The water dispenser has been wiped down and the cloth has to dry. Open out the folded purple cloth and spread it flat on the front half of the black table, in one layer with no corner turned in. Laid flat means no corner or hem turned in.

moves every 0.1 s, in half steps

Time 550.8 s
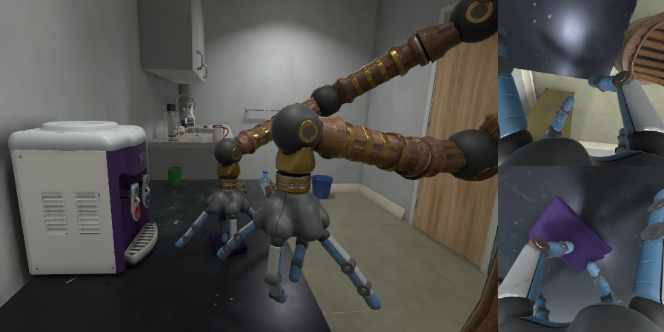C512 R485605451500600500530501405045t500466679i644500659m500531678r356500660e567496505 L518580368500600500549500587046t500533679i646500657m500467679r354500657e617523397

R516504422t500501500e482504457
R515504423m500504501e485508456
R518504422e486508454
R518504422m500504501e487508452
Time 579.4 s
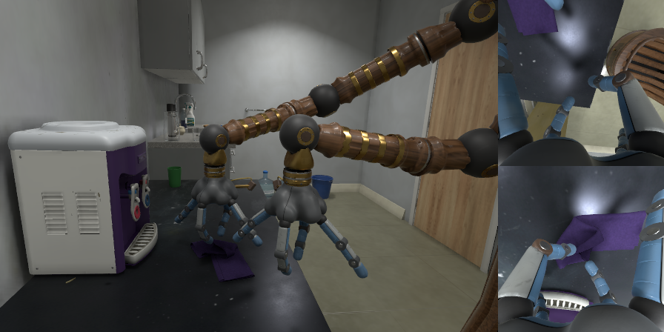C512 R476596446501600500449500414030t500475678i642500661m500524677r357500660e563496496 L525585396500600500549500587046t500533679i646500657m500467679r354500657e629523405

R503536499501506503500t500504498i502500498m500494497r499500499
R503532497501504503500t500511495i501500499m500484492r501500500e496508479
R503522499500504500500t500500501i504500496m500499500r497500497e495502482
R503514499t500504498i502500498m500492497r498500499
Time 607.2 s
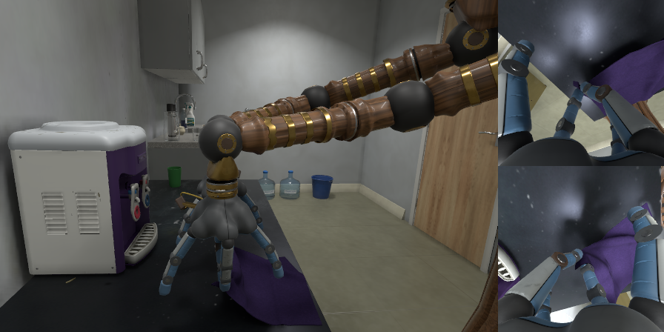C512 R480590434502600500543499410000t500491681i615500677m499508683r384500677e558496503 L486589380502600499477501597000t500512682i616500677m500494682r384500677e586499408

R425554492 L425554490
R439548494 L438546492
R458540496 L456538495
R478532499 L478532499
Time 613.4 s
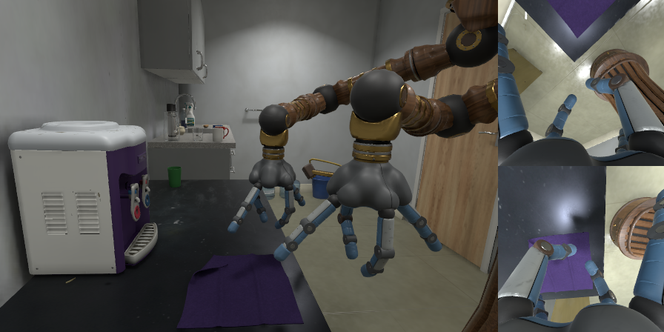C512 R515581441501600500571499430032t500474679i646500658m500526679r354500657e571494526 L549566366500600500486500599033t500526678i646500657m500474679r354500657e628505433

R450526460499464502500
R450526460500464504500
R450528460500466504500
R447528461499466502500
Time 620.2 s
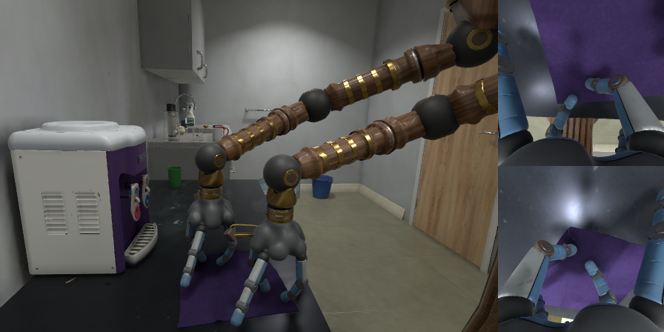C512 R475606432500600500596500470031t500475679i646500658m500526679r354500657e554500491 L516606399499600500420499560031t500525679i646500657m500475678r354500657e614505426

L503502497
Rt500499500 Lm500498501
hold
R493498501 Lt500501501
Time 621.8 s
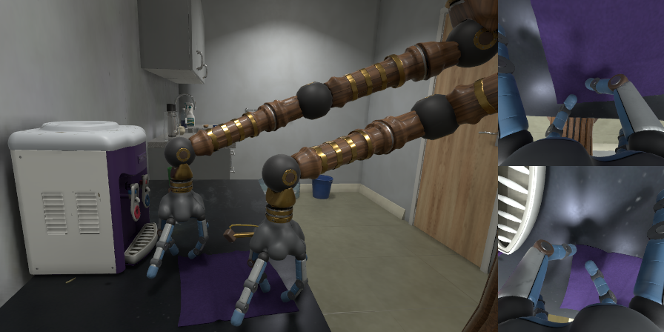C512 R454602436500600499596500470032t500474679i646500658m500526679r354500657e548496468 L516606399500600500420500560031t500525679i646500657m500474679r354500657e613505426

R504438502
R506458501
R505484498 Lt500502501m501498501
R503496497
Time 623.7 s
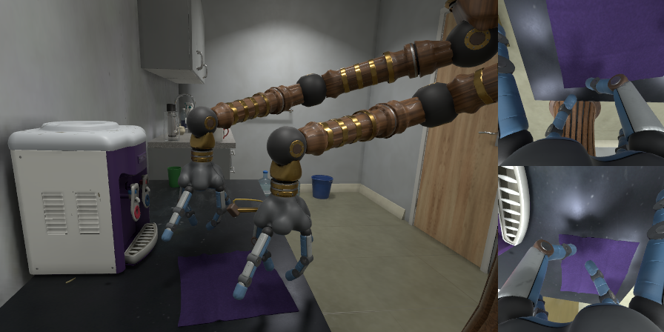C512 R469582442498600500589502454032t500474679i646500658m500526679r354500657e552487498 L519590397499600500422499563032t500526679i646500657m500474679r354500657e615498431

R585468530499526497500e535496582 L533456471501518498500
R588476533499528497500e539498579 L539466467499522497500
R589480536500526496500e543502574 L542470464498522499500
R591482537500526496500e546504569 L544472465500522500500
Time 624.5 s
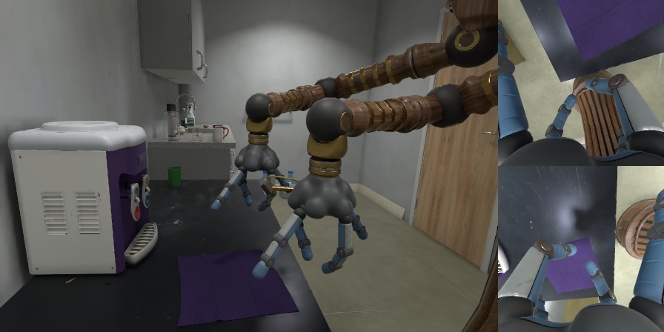C512 R508573458498600500563501422032t500474679i646500658m500526679r354500657e575487534 L536576383500600501448499585032t500526679i646500657m500474679r354500657e626499435

R589482536502526496500 L542472464500522500500
R590482534501526498500 L542472464499522497500
R590480534501526498500e563502550 L540470465499522497500e506500501
R590480534499526497500e566500548 L542470466499522497500
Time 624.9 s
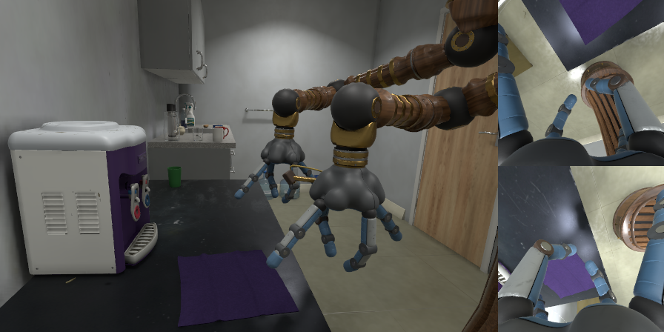C512 R527569465498600500546501411032t500474679i646500658m500526679r354500657e590488546 L545570375500600500464500593032t500526679i646500657m500474679r354500657e629500436

R580482532500524496500e561502541 L538474469500520500500
R562488524502518496500e545504527 L529482474500514500500
R540492514501512498500e528502515 L519488482499508497500
L509496491499504497500
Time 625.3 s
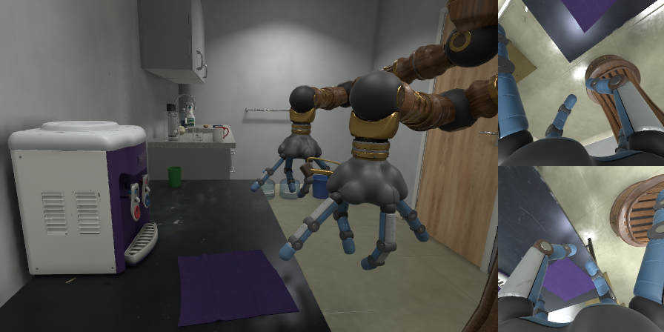C512 R539567470499600500534500406032t500474679i646500658m500526679r354500657e601488553 L551566371500600500473500596032t500526679i646500657m500474679r354500657e631501436

hold
R501498498
R503498499
hold
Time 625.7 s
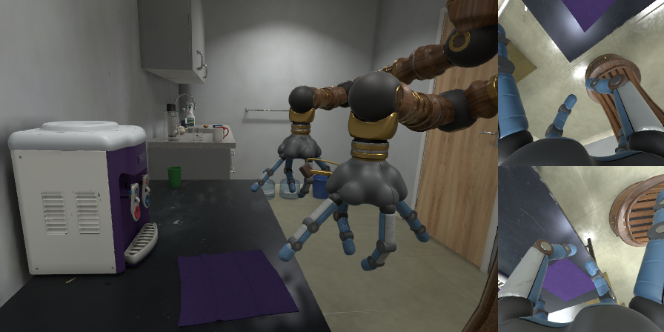C512 R539567470500600500535500406032t500474679i646500658m500526679r354500657e601488553 L551566371501600500474500596032t500526679i646500657m500474679r354500657e631501436

hold
L502500501
hold
hold
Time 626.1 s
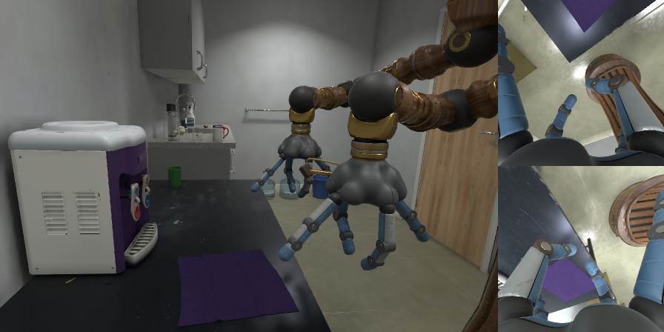C512 R539567470500600500535500406032t500474679i646500658m500526679r354500657e601488553 L551566371501600500474500596032t500526679i646500657m500474679r354500657e631501436

hold
hold
hold
hold
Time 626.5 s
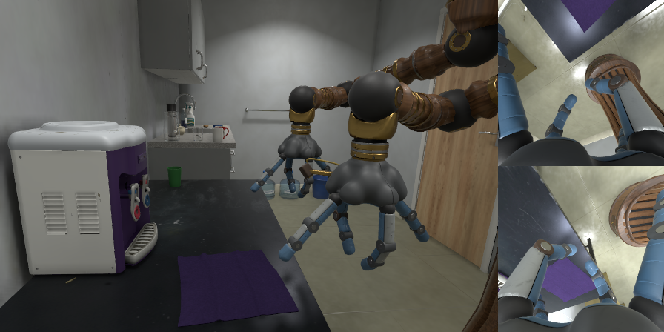C512 R539567470500600500535500406032t500474679i646500658m500526679r354500657e601488553 L551566371501600500474500596032t500526679i646500657m500474679r354500657e631501436

hold
hold
hold
hold
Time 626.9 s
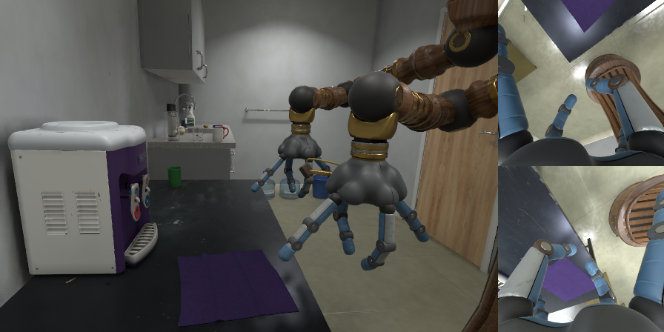C512 R539567470500600500535500406032t500474679i646500658m500526679r354500657e601488553 L551566371501600500474500596032t500526679i646500657m500474679r354500657e631501436

done
